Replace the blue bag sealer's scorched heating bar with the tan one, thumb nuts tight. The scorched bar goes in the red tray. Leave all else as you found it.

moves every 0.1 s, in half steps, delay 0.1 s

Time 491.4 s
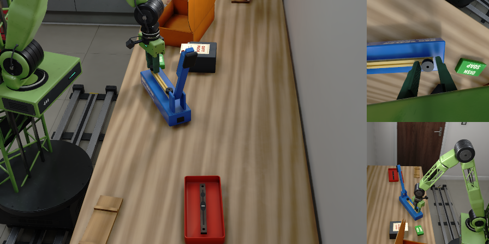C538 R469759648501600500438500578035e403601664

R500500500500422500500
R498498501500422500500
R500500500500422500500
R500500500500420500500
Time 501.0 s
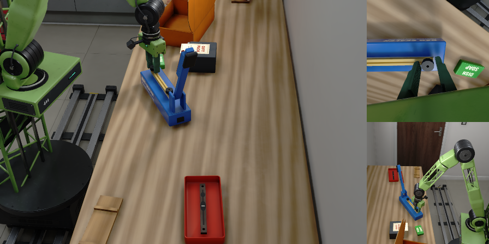C538 R469759648500600500434500575034e403601664

R500500500502422499500
R500500500500420500500
R500500500499420498500
R500500500499422498500
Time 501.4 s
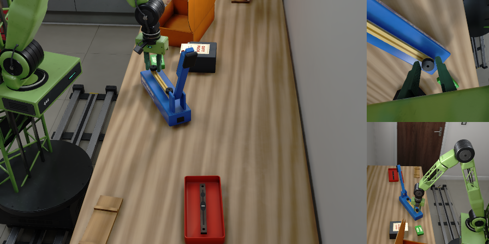C538 R469759649500600501403500525034e403601664

R500500500500422500500
R500500500500420500500
R500500500500420500500
R500500500500422500500
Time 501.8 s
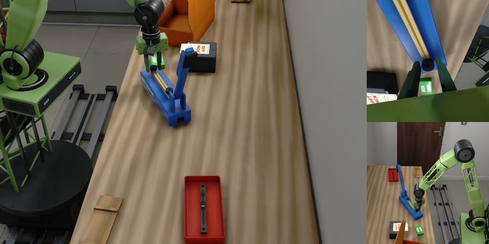C538 R469759649500600501406501465034e403601664

R500500500500422500500
R500500500500422500500
R500500500500422500500
R500500500500420500500
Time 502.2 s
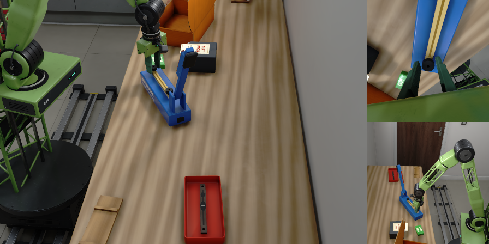C538 R469759649500600501442501419034e403601664

R500500500500420500500
R500500500500422500500
R500500500502422499500
R500500500502420499500
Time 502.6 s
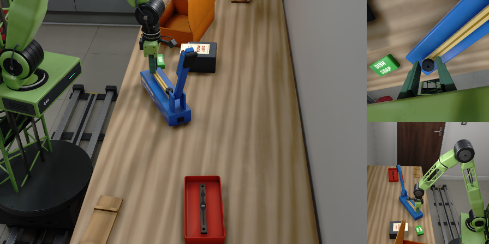C538 R469759649500600501498501400034e403601664

R499500498499420498500
R500500500499420498500
R498500501500418500500
R500500500500416500500
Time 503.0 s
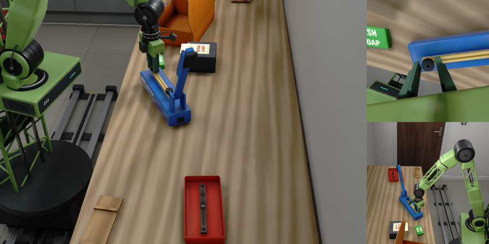C538 R469759649500600501556501417034e403601664

R500500500500418500500
R500500500500418500500
R500500500500418500500
R500500500499418498500
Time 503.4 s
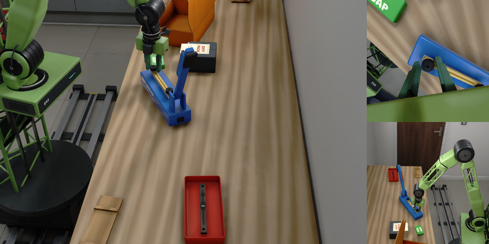C538 R469759649499600501594501467034e403601664

R500500500499418498500
R500500500500418500500
R500500500500418500500
R500500500500418500500
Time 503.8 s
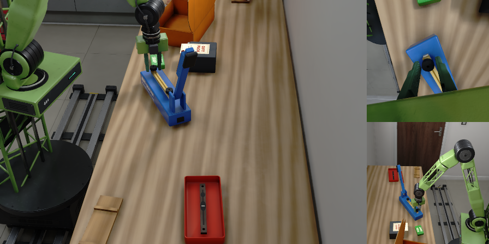C538 R469759648500600500596500528034e403601664

R500500500500420500500
R500500500502420499500
R500500500502420499500
R500498500500432500500
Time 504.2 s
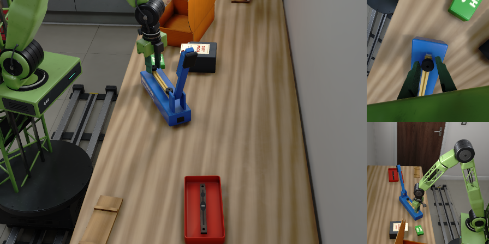C538 R469759649500600501568500574034e403601664

R500500500500462500500
hold
hold
R500500500500500500481
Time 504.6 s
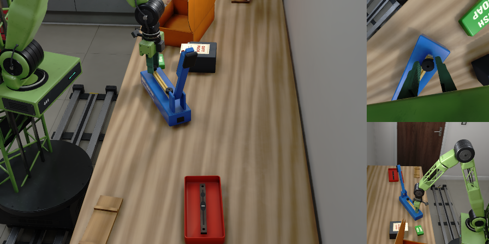C538 R469759648500600501541499591034e403601664

hold
hold
hold
hold
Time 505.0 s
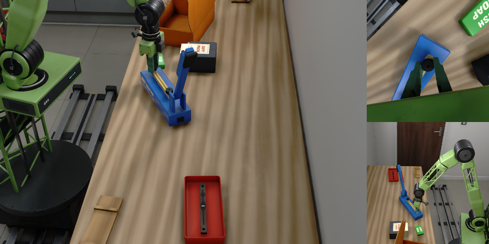C538 R469759648500600501541499591026e403601664

hold
R500500500500510500500
R500500500500540500500
R500500500500568500500
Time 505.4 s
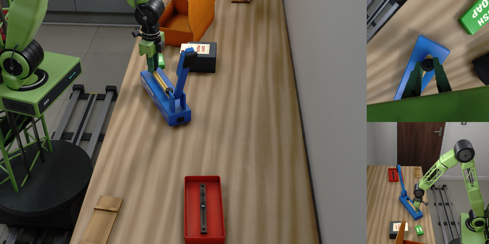C538 R469759648500600501547499588025e403601664

R500500500498578501500
R500500500498578501500
R500500500498580501500
R500500500498582501500
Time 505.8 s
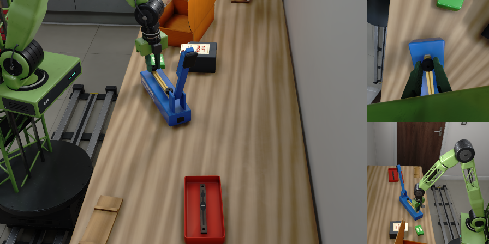C538 R469759649500600501588499547025e403601664

R500500500500582503500
R500500500501582502500
R500500500501582502500
R500500500501582502500
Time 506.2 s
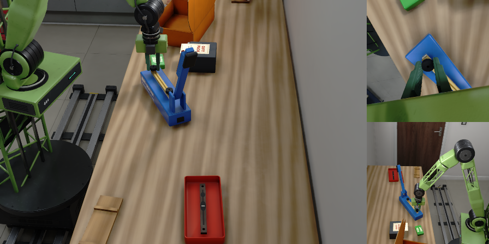C538 R469759649501600500599499487025e403601664

R500500500501582502500
R500500500501584502500
R500500500501584502500
R498500501502582503500
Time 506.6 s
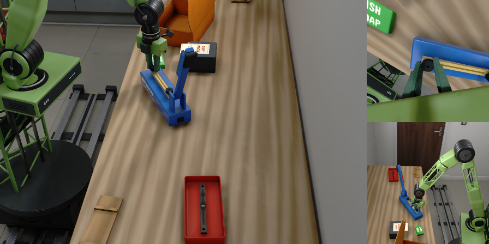C538 R469759648501600500572499431025e403601664

R498500501502582503500
R498500501504582502500
R498500501504580502500
R498500501504580502500
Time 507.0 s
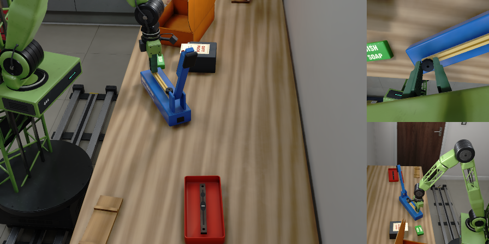C538 R469759648501600500526500403025e403601664

R498500501503580500500
R498500501503580500500
R498500501503578500500
R498500501503578500500
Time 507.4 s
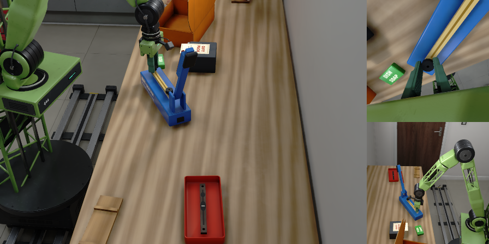C538 R469759648500600499459500409025e403601664

R500500503504580499500
R500500503504580499500
R501500502504578499500
R501500502504578499500
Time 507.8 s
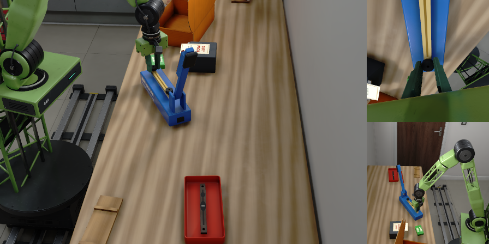C538 R469759648500600499415500448025e403601664

R501500502503580498500
R501500502503580498500
R501500502502578499500
R501500502502578499500
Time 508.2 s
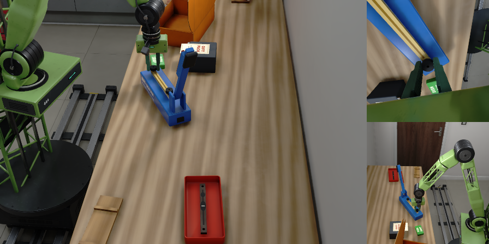C538 R469759648500600500400500505025e404601664

R501500502502580499500
R501500502502580499500
R501500502502578499500
R501500502500578497500
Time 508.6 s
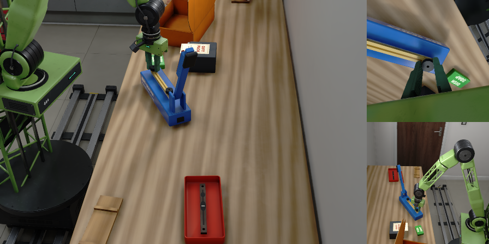C538 R469759648499600500421499561025e404601664

R501500502500580497500
R501500502502580499500
R501500502500578500500
R501500502499578498500
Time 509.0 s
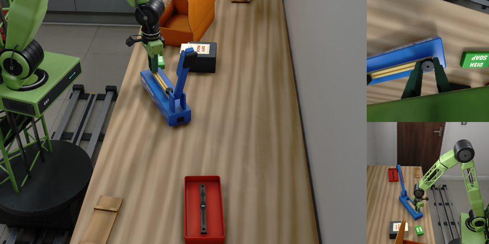C538 R469759648500600500469500595025e404601664

R500500500499558498500
R500500500500526500500
hold
hold
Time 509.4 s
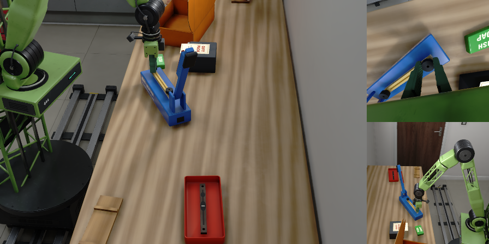C538 R469759648500600501503500600025e404601664

R500500500499500498510
hold
hold
hold
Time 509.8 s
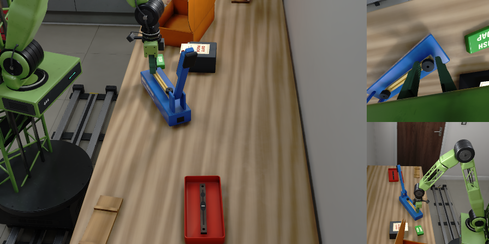C538 R469759648500600500503500600035e403601664

R500500500500492500500
R500500500500462500500
R502500499500432500500
R500498500500420500500
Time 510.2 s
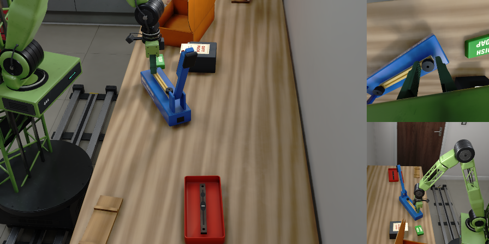C538 R469759648500600500483500599035e403601664

R500500500500420500500
R500500500500420500500
R500500500500420500500
R500500500502418499500
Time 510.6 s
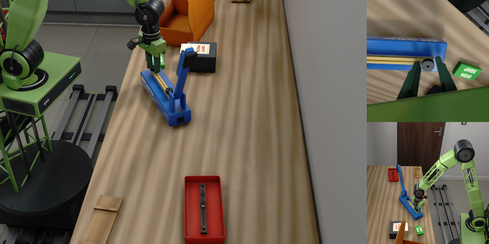C538 R469759648500600500430500571035e403601664

R500500500502418499500
R500500500500420500500
R500500500499420498500
R500500500500418500500
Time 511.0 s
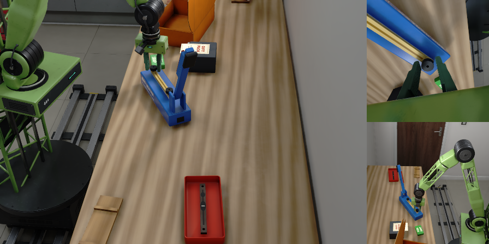C538 R469759649500600501401500517035e403601664

R500500500500418500500
R500500500500420500500
R500500500500420500500
R500500500500418500500
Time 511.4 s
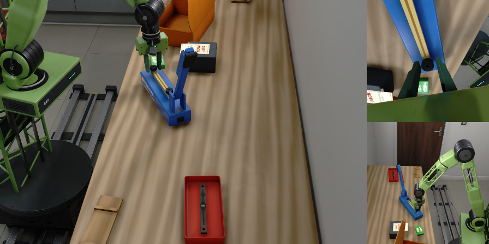C538 R469759648500600501410500457035e403601664

R500500500500418500500
R500500500500420500500
R500500500502420499500
R500500500502418499500
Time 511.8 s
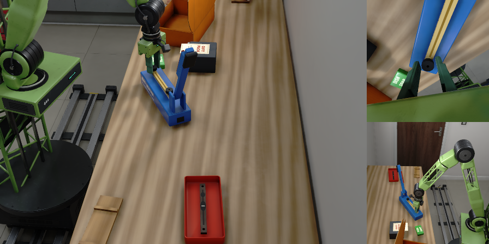C538 R469759648500600501452501412035e403601664

R500500500499418498500
R500500500499420498500
R500500500500420500500
R500500500500418500500
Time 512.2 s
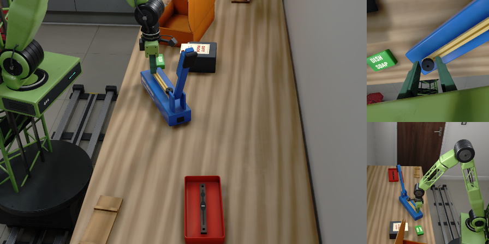C538 R469759648500600501512501401035e403601664

R500500500500418500500
R498500501500420500500
R500500500500420500500
R500500500499418498500
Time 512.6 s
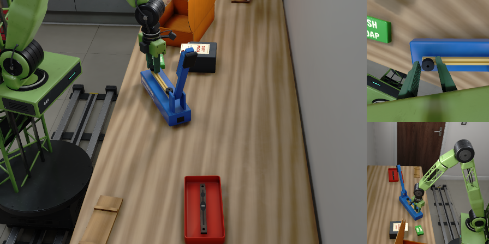C538 R469759649500600501567501426035e403601664

R500500500499418498500
R500500500500420500500
R500500500500420500500
R500500500500420500500
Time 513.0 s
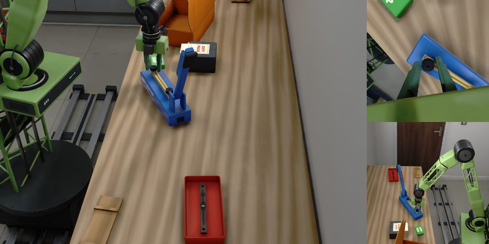C538 R469759649500600500596500471035e403601664

R500500500500418500500
R500500500500426500500
R500500500500458500500
R500500500500486500500
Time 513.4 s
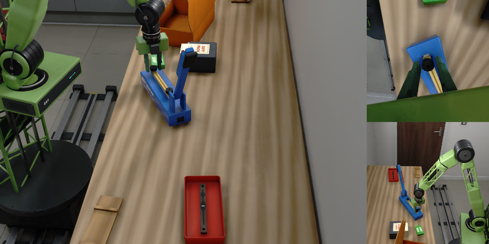C538 R469759649500600500594500534035e403601664

hold
R500500500500500500481
hold
hold
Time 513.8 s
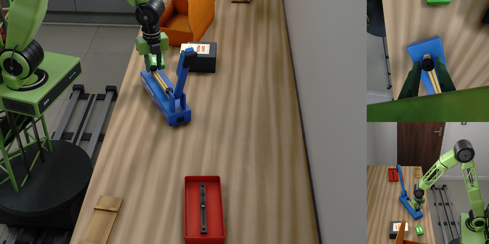C538 R469759648500600500593500536028e404601664

hold
hold
hold
R500500500500508500490
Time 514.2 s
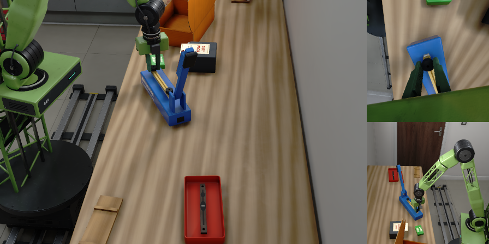C538 R469759648500600500593500536023e404601664

R500498500500538500500
R500498500500568500500
R500498500500580500500
R500500500500582500500
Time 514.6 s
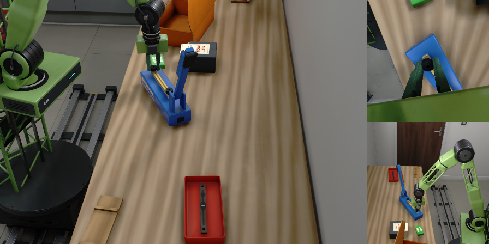C538 R469759648500600500600500502023e404601664

R500500500500580500500
R500498500500580500500
R500498500500582500500
R500500500500582500500
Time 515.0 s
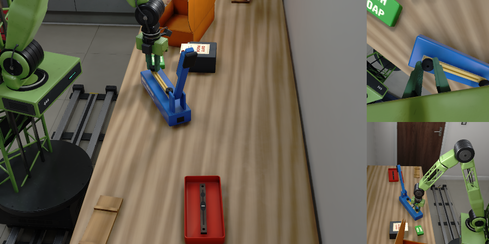C538 R469759648500600501582500443023e403601664

R500500500500580500500
R500500500501580502500
R500498500501582502500
R500498500501582502500
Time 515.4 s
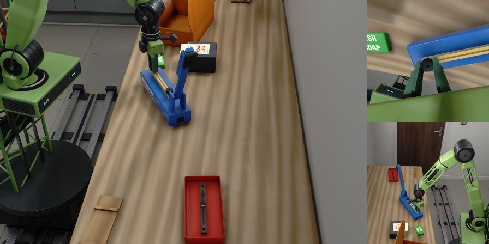C538 R469759648500600501534500406023e403601664

R500498500501582502500
R500498500501580502500
R500500500501580502500
R500500500501582502500
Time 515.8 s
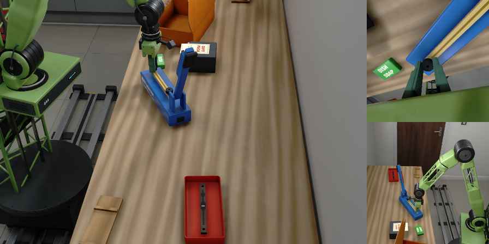C538 R469759648500600500474501403023e403601664

R500498500501582502500
R500498500501582502500
R500500500501580502500
R500500500501580502500
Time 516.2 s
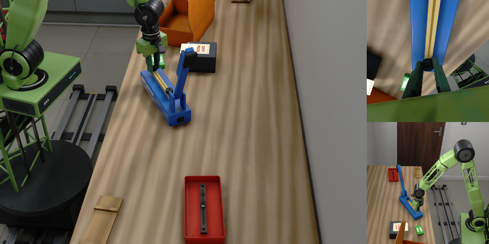C538 R469759648501600500422501437023e403601664

R500500500501582502500
R500498500501582502500
R500498500501582502500
R500498500503580500500
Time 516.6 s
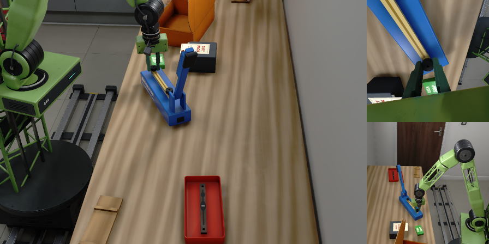C538 R469759648501600500400501494023e403601664

R500498500503580500500
R500498500503582500500
R500498500503582500500
R500498500503582500500
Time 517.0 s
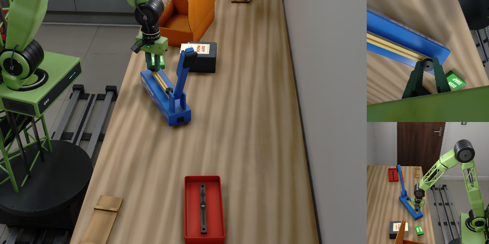C538 R469759648501600499415501553023e403601664

R500498500503580500500
R500500500503580500500
R500500500503582500500
R500498500503582500500
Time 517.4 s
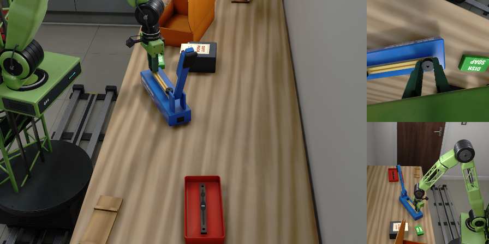C538 R469759648500600499461501592023e403601664

R500498500503574500500
R500498500503544500500
hold
hold
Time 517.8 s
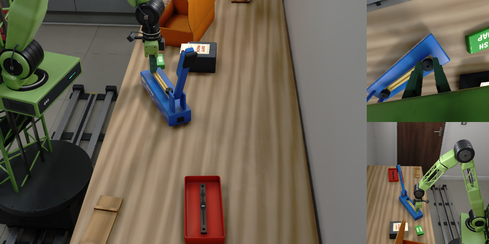C538 R469759648500600499503501600023e404601664

R500498500502498499511
hold
hold
hold
